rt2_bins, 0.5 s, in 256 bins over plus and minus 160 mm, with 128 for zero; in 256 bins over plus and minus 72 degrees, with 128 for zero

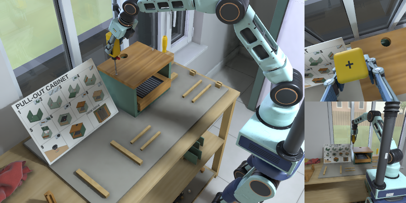R 721 188 373, 49 -1 -87, -1 -100 1, 41. Base. Camera -153 956 1119, 47 -56 -68, -76 -64 0

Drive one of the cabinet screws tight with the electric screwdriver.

0 128 128 128 128 128 128 196 128 128 128
